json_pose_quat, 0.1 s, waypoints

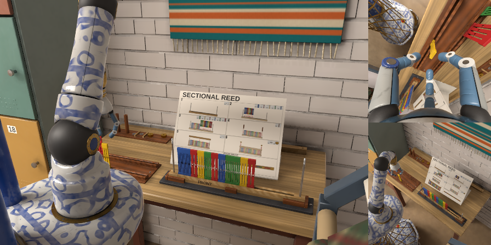R 330 317 166, -3 -1 -100, 94 34 -3, 42, tips 0 -29 146, 25 15 146, -24 14 146. Base. Camera -251 -632 664, 67 63 -39, 67 -74 -3
{"arm": {"position": [0.330, 0.317, 0.166], "rotation": [0.007, -0.574, -0.819, 0.013], "gripper": 0.042, "thumb": [0.000, -0.029, 0.146], "index": [0.025, 0.015, 0.146], "middle": [-0.024, 0.014, 0.146]}, "base": [0.000, 0.000, 0.000]}

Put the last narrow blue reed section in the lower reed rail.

{"arm": {"position": [0.309, 0.391, 0.164], "rotation": [0.018, -0.573, -0.819, 0.016], "gripper": 0.041, "thumb": [0.000, -0.030, 0.146], "index": [0.025, 0.014, 0.146], "middle": [-0.025, 0.015, 0.146]}}
